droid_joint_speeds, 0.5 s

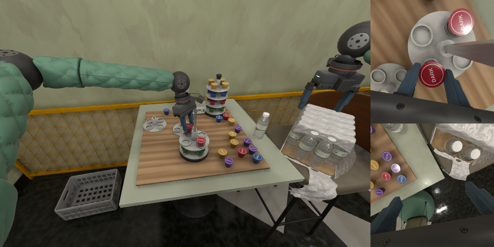R joints 101 68 -83 113 -80 104 -133, 669 -399 301, 0 0 -100, 0 -100 0, 110. L joints 104 40 -107 110 109 -71 -55, 704 73 141, -12 -21 -97, -87 50 0, 41. Torso joints 541. Base. Camera 148 10 565, 80 11 -59, 14 -99 0

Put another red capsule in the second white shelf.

[0.00, 0.00, 0.00, 0.00, 0.00, 0.00, 0.00, 0.00, -0.04, 0.00, -0.01, 0.00, -0.04, 0.02, 0.00, 0.51, 0.000, 0.000, 0.000, 0.000]
